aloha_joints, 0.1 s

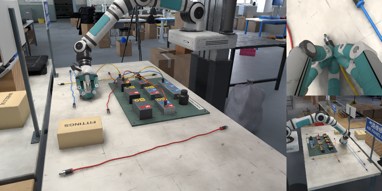R joints -5 69 64 52 54 63, 731 225 19, 2 64 -77, -3 -77 -64, 5, tips 0 -11 145, 9 -3 145, 7 8 145, -6 8 145, -10 -4 144. Torso joints 728. Base. Camera 818 1245 437, -31 -87 -39, -94 34 0
[-0.095, 1.212, 1.113, 0.904, 0.942, 1.102, 0.03, 0.000, -0.011, 0.145, 0.009, -0.003, 0.145, 0.007, 0.008, 0.145, -0.006, 0.008, 0.145, -0.010, -0.004, 0.144, 0.728, 0.000, 0.000, 0.000]

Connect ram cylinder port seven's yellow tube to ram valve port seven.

[-0.095, 1.212, 1.113, 0.904, 0.942, 1.102, 0.00, 0.000, -0.004, 0.141, -0.002, 0.001, 0.139, -0.001, -0.001, 0.138, 0.002, -0.002, 0.138, 0.000, 0.000, 0.138, 0.728, 0.000, 0.000, 0.000]
